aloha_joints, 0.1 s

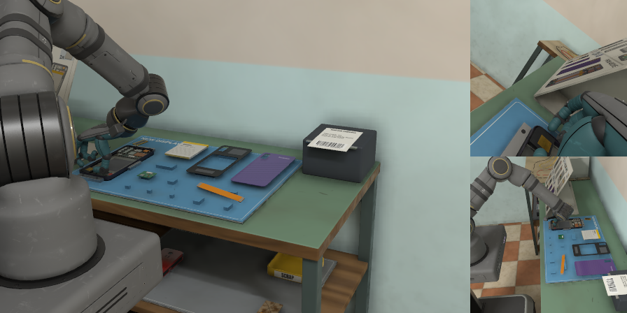R joints -47 54 -39 96 -91 -76 57, 425 255 831, -18 17 -97, 1 99 17, 15, tips 14 20 91, 14 58 92, 6 37 62. Torso joints 535. Base. Camera -392 -516 1278, 82 44 -36, 46 -89 -3
[-0.819, 0.941, -0.687, 1.684, -1.587, -1.333, 0.996, 0.18, 0.014, 0.020, 0.091, 0.014, 0.058, 0.092, 0.006, 0.037, 0.062, 0.535, 0.000, 0.000, 0.000]

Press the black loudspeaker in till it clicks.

[-0.940, 0.877, -0.743, 1.747, -1.602, -1.214, 1.001, 0.18, 0.014, 0.020, 0.091, 0.014, 0.058, 0.092, 0.006, 0.037, 0.062, 0.535, 0.000, 0.000, 0.000]
